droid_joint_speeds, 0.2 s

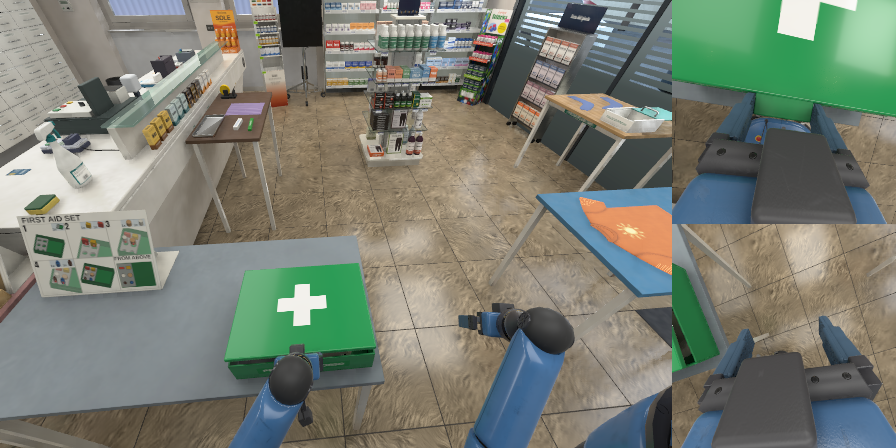R joints 37 -4 135 13 -104 -21, 409 -402 1005, 49 -9 -87, -17 -98 0, 94. L joints -38 -14 128 -17 -92 34, 387 61 922, 47 1 -88, 1 -100 0, 80. Torso joints 717. Base. Camera 112 -6 1648, 73 -6 -68, -8 -100 0

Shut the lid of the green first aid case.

[-0.01, -0.01, 0.01, 0.00, 0.00, 0.00, 0.00, 0.03, -0.04, -0.12, 0.06, 0.11, 0.03, 0.18, 0.000, 0.000, 0.000, 0.00]
